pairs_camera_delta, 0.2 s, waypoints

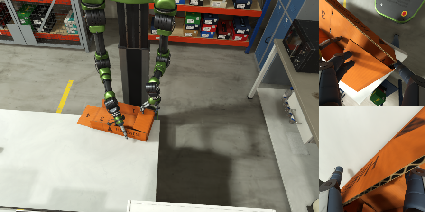R -275 189 1787, 11 78 62, -52 -48 70, 126, tips 0 -77 145, 12 75 146, -12 80 144. L -81 41 1812, -41 71 57, 86 9 50, 92, tips 0 58 145, 12 -53 147, -12 -48 147. Base. Camera 2354, 5 -63 -77

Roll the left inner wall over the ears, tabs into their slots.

R: position x=+2 y=+0 z=+13 rotation rx=-1.6 ry=-1.1 rz=-1.0 thumb thumb_x=+0 thumb_y=+2 thumb_z=+1 index index_x=+0 index_y=-1 index_z=+1 middle middle_x=+0 middle_y=-6 middle_z=+2 | L: position x=-2 y=+9 z=-13 rotation rx=-1.6 ry=+10.7 rz=+8.6 grip=-15 thumb thumb_x=+0 thumb_y=-11 thumb_z=+1 index index_x=+0 index_y=+5 index_z=+0 middle middle_x=+0 middle_y=+3 middle_z=+0 | base forward=+0 left=+0 turn_left=+0.0
